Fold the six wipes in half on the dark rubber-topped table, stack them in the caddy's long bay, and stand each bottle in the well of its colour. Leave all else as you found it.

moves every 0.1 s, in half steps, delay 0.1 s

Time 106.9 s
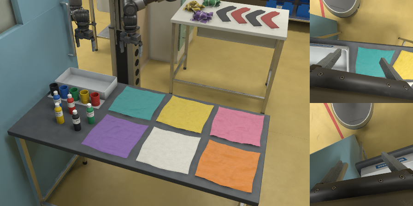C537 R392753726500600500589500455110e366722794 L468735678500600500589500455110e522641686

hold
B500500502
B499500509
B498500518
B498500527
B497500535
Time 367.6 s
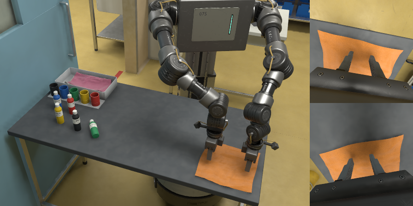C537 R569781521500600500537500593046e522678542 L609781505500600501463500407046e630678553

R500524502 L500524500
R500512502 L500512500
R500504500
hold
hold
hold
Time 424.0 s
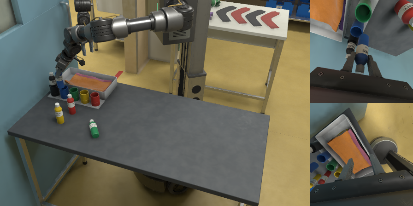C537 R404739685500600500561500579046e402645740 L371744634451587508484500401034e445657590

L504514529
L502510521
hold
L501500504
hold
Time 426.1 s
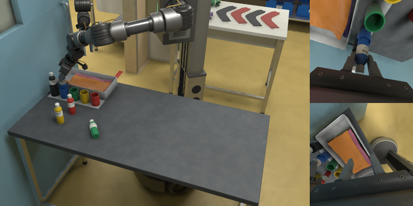C537 R404739685500600500561500579046e402645740 L372755640451587508484500401034e443664594

L500512500
L500512500
L502512500
L502510500
L502510500
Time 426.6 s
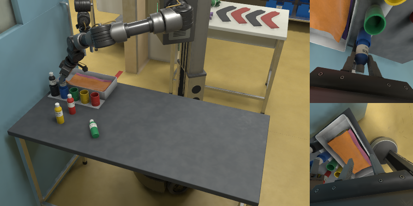C537 R404739685500600500561500579046e402645740 L372758640451587508484500401034e444666595

L500510500
L500512500
L500512500
L500500500
hold
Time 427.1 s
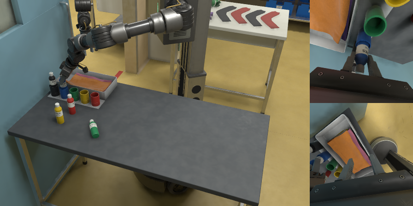C537 R404738685500600500561500579046e402645740 L372759640451587508484500401034e444668595

hold
hold
hold
hold
L500500500500500500532
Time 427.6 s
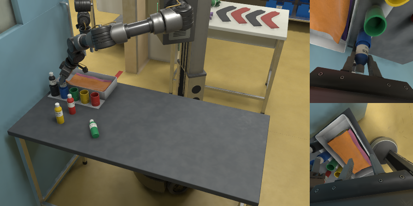C537 R404738685500600500561500579046e402645740 L372759640451587508484500401034e444668595

L500500500
hold
hold
hold
hold
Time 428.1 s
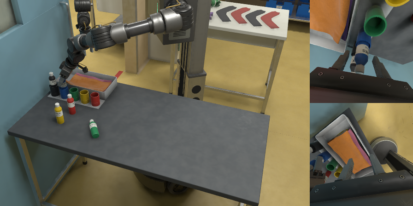C537 R404739685500600500561500579046e402645740 L372759640451587508484500401066e444668595

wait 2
L504494499
L506486499
L513478498
L517472497
L524466494
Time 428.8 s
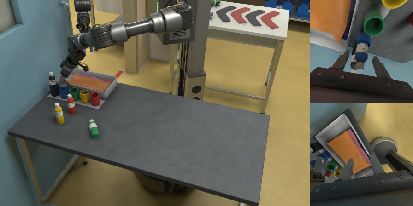C537 R404739685500600500561500579046e402645740 L374756639451587508484500401066e444666594

L530462492
L538462485495506495500
L543464480490512488500e503452484
L548470473485516483500
L551476467482520478500
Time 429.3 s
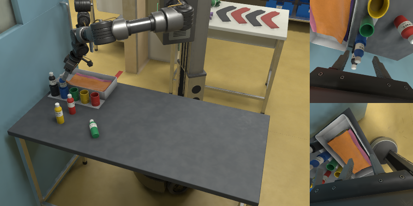C537 R404739685500600500561500579046e402645740 L384747635457590506477496403066e446655587

L552482463482522478500
L553486460480522476500
L554492456480522476500
L552494453480520476500e502468500
L552498453480520478500e502472500
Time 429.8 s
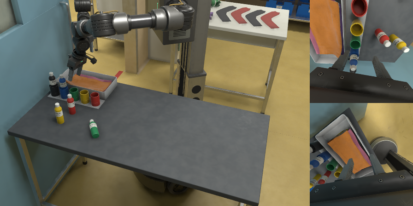C537 R404739685500600500561500579046e402645740 L397744625475597497458487410066e447647585

L550502453480522478500e502478500
L549508451480522478500e499486506
L545512448482522478500
L541516449482520478500
L539518449480520478500
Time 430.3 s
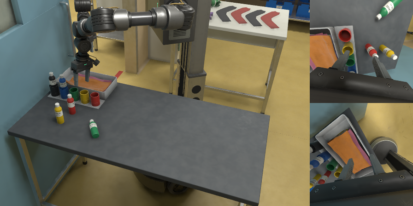C537 R404738685500600500561500579046e402645740 L408746613492598485439483422066e447644585

L536520450480520478500
L534522450482520478500
L532526449482520478500
L529530449482522478500
L524532450482522478500e489522526
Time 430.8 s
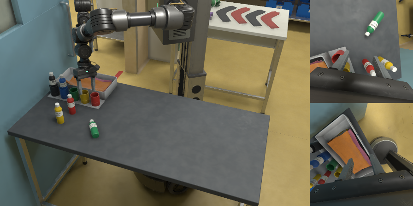C537 R404739685500600500561500579046e402645740 L416751602505596471425484436066e446646587

L522532449482520480500e488520530
Re500500498 L520534451480520480500e487528532
L518534451480520480500
L516536450480522478500
L514536450482522478500
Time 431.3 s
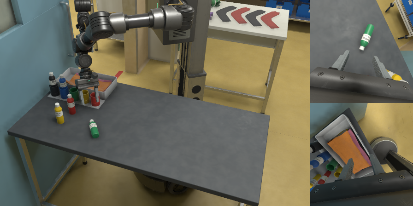C537 R404738685500600500561500579046e402645740 L421760588516587452411491454066e442655596

L513536454484520480500
L511532457483518482500
L509528465486514487500
L506524471490510490500
L505520476495506495500
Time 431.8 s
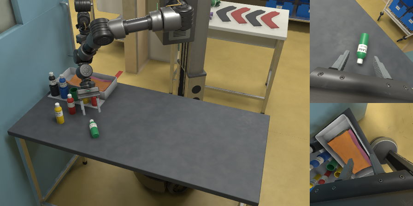C537 R404739685500600500561500579046e402645740 L424767578520578441406499467066e442664602

L505516485
hold
L501502496
hold
hold
